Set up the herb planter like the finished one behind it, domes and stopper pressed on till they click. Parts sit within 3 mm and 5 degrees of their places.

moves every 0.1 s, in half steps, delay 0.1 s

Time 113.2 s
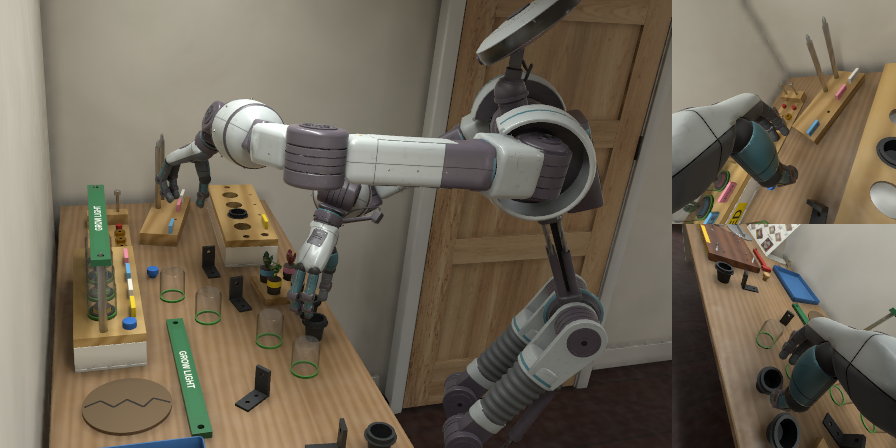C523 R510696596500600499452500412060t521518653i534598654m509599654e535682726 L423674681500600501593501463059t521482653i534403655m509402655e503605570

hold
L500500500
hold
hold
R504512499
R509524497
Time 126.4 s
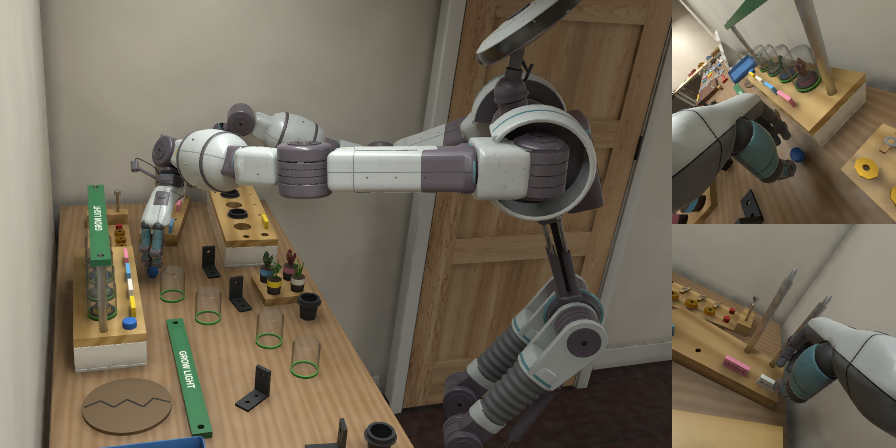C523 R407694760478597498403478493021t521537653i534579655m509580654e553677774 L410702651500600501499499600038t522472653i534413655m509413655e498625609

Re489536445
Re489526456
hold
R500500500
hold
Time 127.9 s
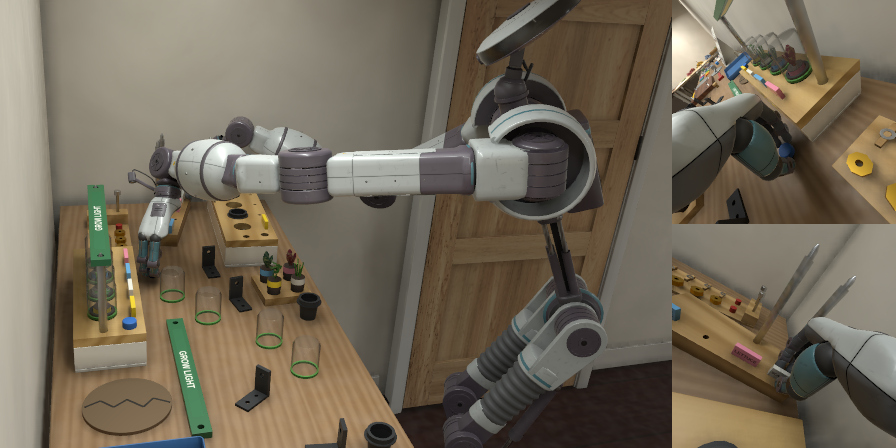C523 R407704759479598499403478492011t521542653i534573655m509574654e553685764 L409710651500600501499499600022t522463653i534421655m509421655e499630614

Ri500494500m500495500 Li500502500m500504500
Rt500504500i500498499m500498500 Lt500497499i499503499m500501499
Rt500501499i499497499m500499499 Lt501492498i499503499m500502499
Rt501505498i499496498m500497498 Lt501489497i499505498m500503498
Rt501509497i499494498m500495498
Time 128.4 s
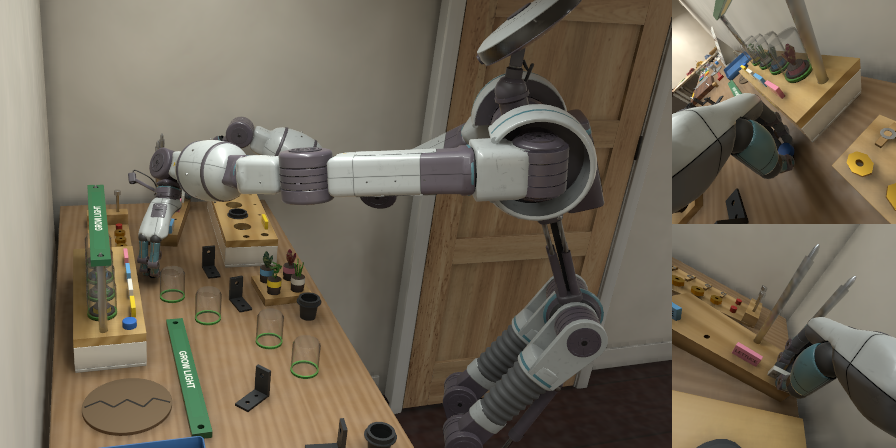C523 R407704759479598499403479492005t521545653i534569655m509572654e553685764 L409710651500600501499499600018t522462653i534423655m509424654e499630614

Ri499494498m500495498 Lt501490497i499506498m500505498
hold
hold
L500478500
L500452500
L498420500e494452479
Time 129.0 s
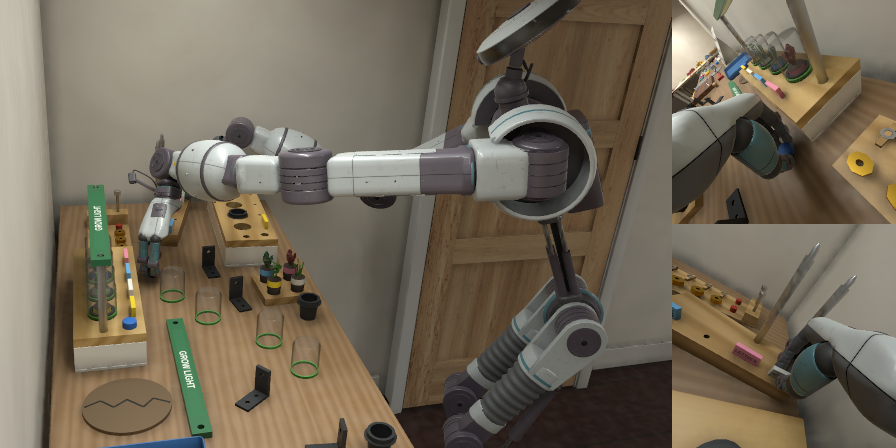C523 R407704759479598499403479492005t521545653i534569655m509571654e553685764 L409707651500600501499499600018t522462653i534423654m509424654e499628612

L506404503500502500500e493442470
L526404515500514500500e494440450
L552422527500524498500e499448435
L571452537500532498500e501448437
L580482540500536498500e503450446
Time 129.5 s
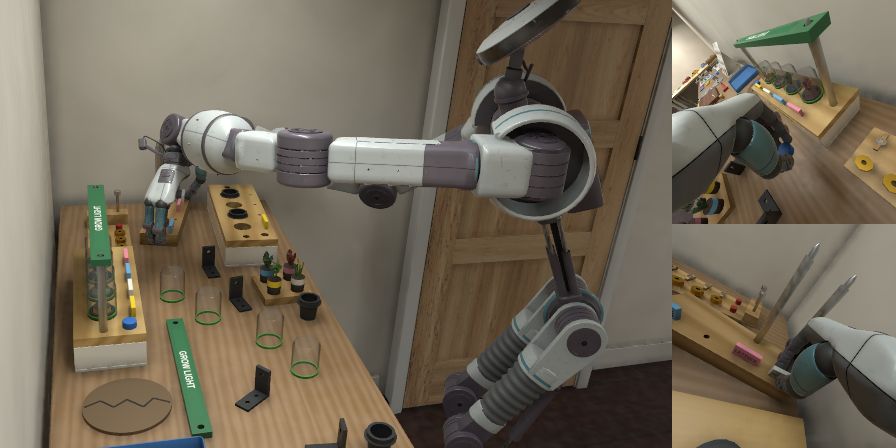C523 R407704759479598499403479492005t521545653i534569655m509571654e553685764 L414687654499600501508499600018t522462653i534423654m509424654e498616602

L584500543500538498500e504464454
L584506543500538498500e505480460
L586508543500540498500e503490468
L584504545500540498500e505486472
L586504545501538496500
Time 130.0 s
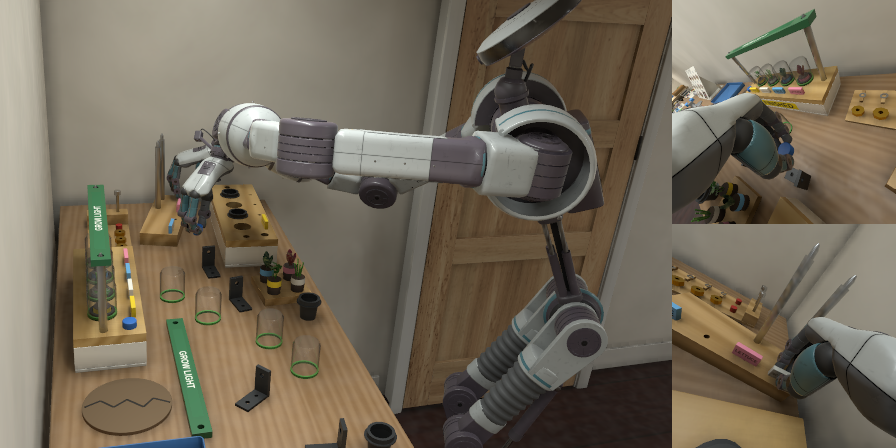C523 R407704759479598499403479492004t521545653i534569655m509571654e554685764 L438685666498600501545500589018t522462653i534423654m509424654e499607589

L584502545500538498500
L584500545500538498500
L582498543500538498500e501486492
L582496543500538498500e501482496
L580496542500536498500e500486498
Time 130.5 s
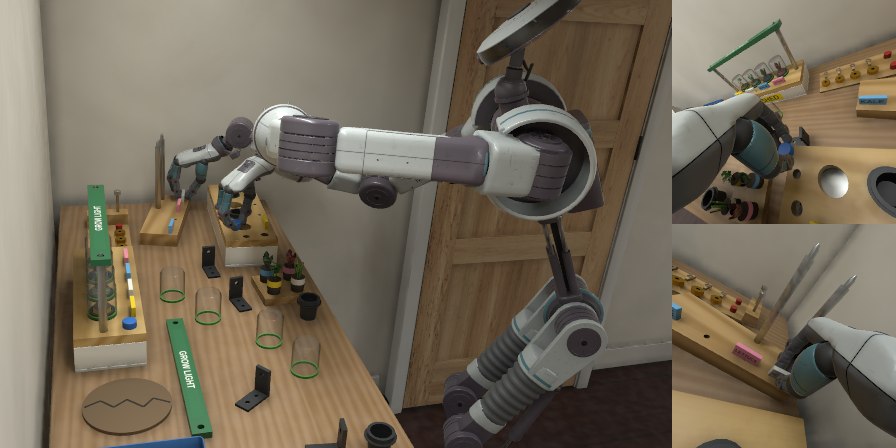C523 R407704759479598499403479492004t521545653i534569655m509571654e553686764 L460685678499600500573501568018t522462653i534423654m509424654e499604587

L567500536500530498500e500494502
L548504527500524498500e500498502
L528514515500514498500e500504502
L513516506
L502512502
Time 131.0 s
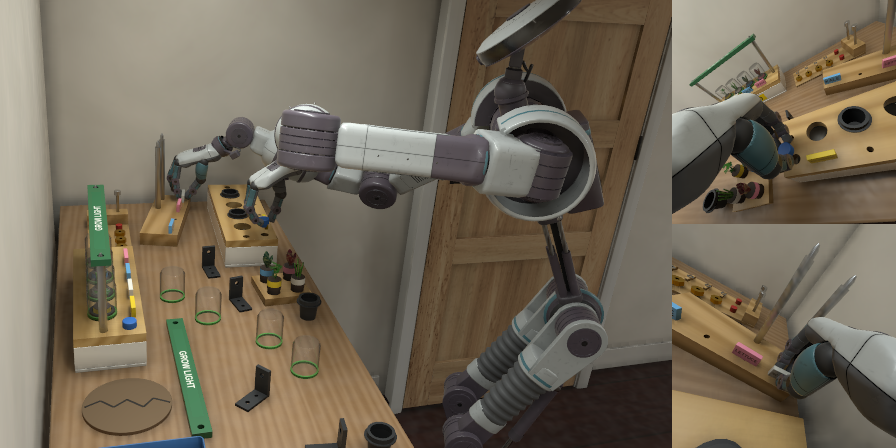C523 R407704759479598499403479492004t521545653i534569655m509571654e553686764 L473686685499600500586500551018t522462653i534423654m509424654e499603588

hold
hold
hold
L502508500
L502514502498500500500
L503518505
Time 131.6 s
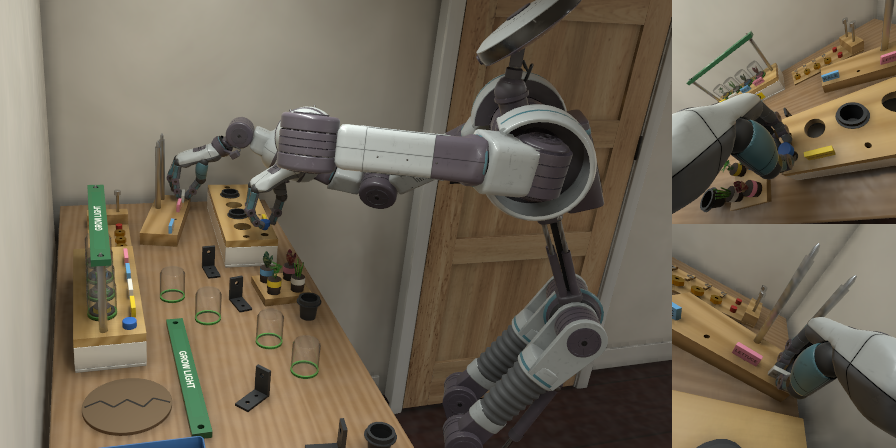C523 R407704759479598499403479492004t521545653i534569655m509571654e553685764 L474687685500600501586500551018t522462653i534423654m509424654e499604588

L501518504498500500500
L502518502
L500516500
L500514500
L500516500
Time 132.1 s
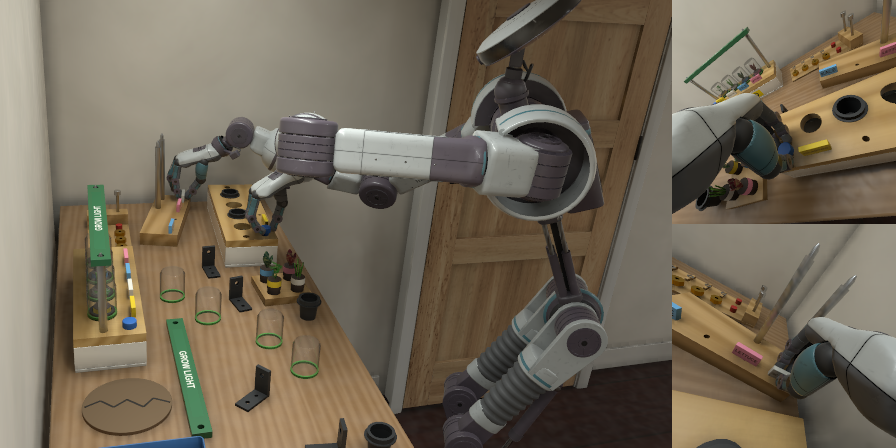C523 R407704759479598499403479492004t521545653i534569655m509571654e553685764 L474692686500600499586501551018t522461653i534423654m509424654e499607590

hold
hold
hold
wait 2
L500506500
Rt502508498 Lt500491498m500504499
